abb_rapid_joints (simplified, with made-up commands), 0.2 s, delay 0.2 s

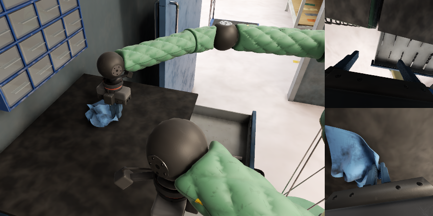R joints 92 -3 -89 51 89 -91 147, 945 215 128, 2 0 -100, -100 5 -2, 11. L joints 139 84 -123 107 99 -104 23, 616 628 272, 0 0 -100, 0 -100 0, 110. Torso joints 650. Camera 565 870 755, 23 -74 -63, -96 -29 1
T_ROB_R: MoveAbsJ [92.1,-3.0,-88.5,51.4,89.5,-91.1,147.3], v10, fine, tool0;
T_ROB_R: g_MoveTo 11.3;
T_ROB_L: MoveAbsJ [139.5,83.5,-122.9,107.1,99.3,-103.8,23.2], v10, fine, tool0;
T_ROB_L: g_MoveTo 110.0;
Set_torso [650.3];

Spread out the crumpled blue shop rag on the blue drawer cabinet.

T_ROB_R: MoveAbsJ [93.4,-3.1,-88.7,51.0,90.8,-91.6,147.1], v30, fine, tool0;
T_ROB_R: g_MoveTo 5.3;
T_ROB_L: MoveAbsJ [139.4,83.6,-123.0,107.2,99.2,-103.7,23.2], v10, fine, tool0;
Set_torso [652.0];
